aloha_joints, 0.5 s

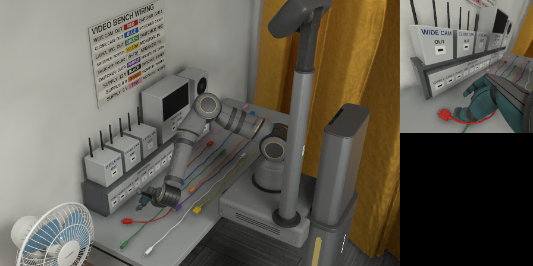R joints -16 62 52 105 75 -88 17, 425 295 88, 58 27 -77, 41 -91 0, 17, tips 13 19 104, 13 60 105, 5 37 62. Torso joints 590. Base. Camera -455 1285 1174, 46 -72 -52, -84 -54 0
[-0.277, 1.077, 0.900, 1.838, 1.316, -1.530, 0.301, 0.21, 0.013, 0.019, 0.104, 0.013, 0.060, 0.105, 0.005, 0.037, 0.062, 0.590, 0.000, 0.000, 0.000]

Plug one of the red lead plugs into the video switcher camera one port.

[-0.293, 1.107, 0.877, 1.823, 1.298, -1.523, 0.318, 0.21, 0.013, 0.019, 0.104, 0.013, 0.060, 0.105, 0.005, 0.037, 0.062, 0.590, 0.000, 0.000, 0.000]
